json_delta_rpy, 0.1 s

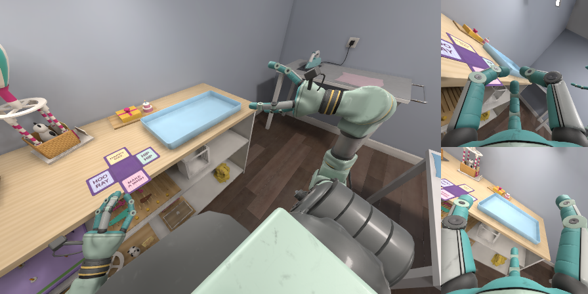R 344 -428 299, 94 31 -12, 31 -95 2, 142, tips 0 -82 147, 71 41 147, -71 41 147. L 450 57 71, 76 -59 27, -38 -6 92, 22, tips 0 19 147, 16 -9 146, -17 -9 146. Base. Head -38 44. Camera 87 -52 493, 57 -45 -69, -62 -79 0

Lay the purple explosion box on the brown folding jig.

{"left": {"position": {"x": -0.3, "y": 0.3, "z": -5.0}, "rotation": {"roll": -0.7, "pitch": 3.9, "yaw": 1.1}, "grip": 0.16}}
